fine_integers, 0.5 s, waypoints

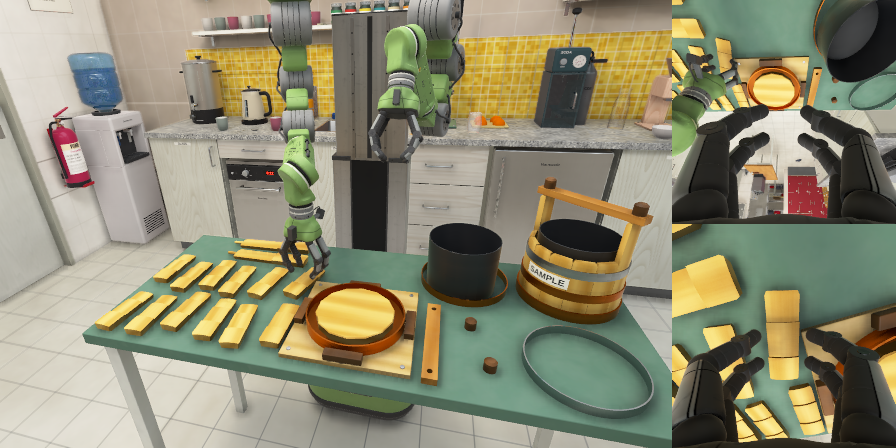R 446 -69 851, 0 0 -100, 25 97 0, 49, tips 18 -32 147, 18 32 147, -18 32 147, -18 -32 147. L 376 141 1136, 44 -2 -90, 4 100 0, 34, tips 18 25 147, 18 -25 147, -18 -25 147, -18 25 147. Base. Camera 1228 248 1370, -87 -26 -43, -27 96 -4
44579,-6860,85081,4033,31138,-54,4882,1842,-3237,14660,1842,3244,14663,-1842,3242,14664,-1842,-3246,14662,37604,14101,113620,521,26899,-188,3418,1842,2527,14688,1842,-2491,14652,-1842,-2489,14653,-1842,2493,14651,0,0,0

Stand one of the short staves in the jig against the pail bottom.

44513,-8222,82541,4039,31160,69,4871,1842,-3279,14684,1842,3220,14692,-1842,3218,14693,-1842,-3223,14692,37567,14066,113645,520,26899,-191,3428,1842,2511,14612,1842,-2527,14660,-1842,-2525,14661,-1842,2529,14659,-2,2,0
